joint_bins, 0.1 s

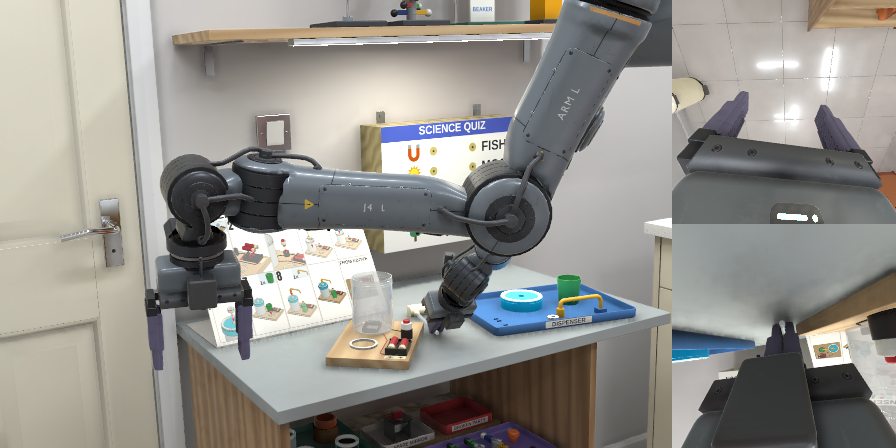R joints 30 33 -91 61 10 -63 -55, 458 -383 20, 47 -58 -67, 78 63 0, 6. L joints 20 2 20 82 23 -98 86, 526 394 228, 11 -12 -99, -78 -63 -1, 94. Torso joints 644. Base. Camera -10 1195 570, 39 -90 -20, -92 -39 -4

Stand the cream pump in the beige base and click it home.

128 132 129 135 129 126 128 0 128 128 128 128 128 128 128 255 128 128 128 128
